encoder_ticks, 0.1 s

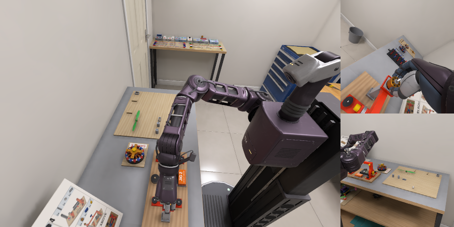R joints 107 -3 -107 80 123 -39 -23, 437 228 1048, 4 3 -100, -5 100 3, 22, tips 11 21 104, 20 55 106, 5 55 105, -9 36 47, -18 36 43. Torso joints 684. Base. Camera 444 426 1614, 2 -75 -66, -100 -7 4
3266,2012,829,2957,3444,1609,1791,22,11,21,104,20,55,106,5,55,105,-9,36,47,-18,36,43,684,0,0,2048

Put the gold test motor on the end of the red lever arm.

3251,2003,842,2932,3438,1581,1793,7,13,32,101,19,49,104,5,50,104,-9,36,46,-18,36,43,684,0,0,2048
